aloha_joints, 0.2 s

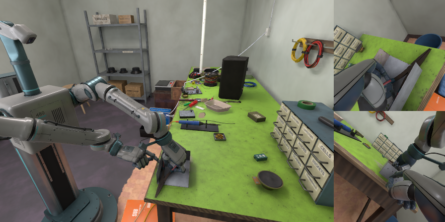R joints 121 16 48 104 20 53 -82, 614 48 -5, 39 11 -91, 88 24 41, 0, tips 33 78 94, 29 109 116, 6 29 74, -8 26 69, -19 29 64. L joints 117 -18 -7 44 19 -54 23, 729 73 4, -15 11 -98, -99 4 16, 0, tips 17 -37 104, 19 -57 104, 7 -32 70, -8 -29 64, -17 -31 57. Torso joints 589. Camera 939 -384 521, -41 80 -44, 90 44 -3
[2.043, -0.306, -0.122, 0.767, 0.326, -0.940, 0.398, 0.00, 0.017, -0.037, 0.104, 0.019, -0.057, 0.104, 0.007, -0.032, 0.070, -0.008, -0.029, 0.064, -0.017, -0.031, 0.057, 2.111, 0.277, 0.842, 1.822, 0.355, 0.921, -1.428, 0.00, 0.033, 0.078, 0.094, 0.029, 0.109, 0.116, 0.006, 0.029, 0.074, -0.008, 0.026, 0.069, -0.019, 0.029, 0.064, 0.589]

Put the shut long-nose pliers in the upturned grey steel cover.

[2.043, -0.309, -0.124, 0.767, 0.325, -0.940, 0.402, 0.00, 0.023, -0.062, 0.078, 0.023, -0.039, 0.093, 0.007, -0.033, 0.069, -0.008, -0.029, 0.063, -0.016, -0.031, 0.058, 2.112, 0.277, 0.842, 1.821, 0.361, 0.919, -1.430, 0.00, 0.033, 0.078, 0.094, 0.029, 0.112, 0.115, 0.006, 0.029, 0.074, -0.008, 0.027, 0.069, -0.018, 0.029, 0.064, 0.589]
